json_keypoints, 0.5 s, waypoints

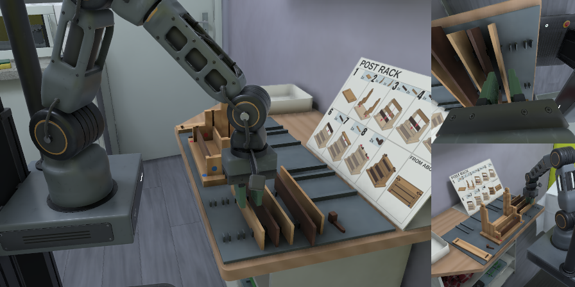R 426 -147 74, 1 0 -100, -99 -12 0, 22. Base. Camera 307 -706 457, 9 90 -42, 99 -11 -2
{"arm": {"points": [425.4, -146.2, 193.5, 446.8, -144.1, 73.6, 405.2, -149.0, 73.4]}, "base": [0.0, 0.0, 0.000]}

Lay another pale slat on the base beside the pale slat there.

{"arm": {"points": [426.5, -145.5, 166.5, 447.9, -143.3, 46.6, 406.2, -148.3, 46.4]}, "base": [0.1, 0.0, 0.000]}
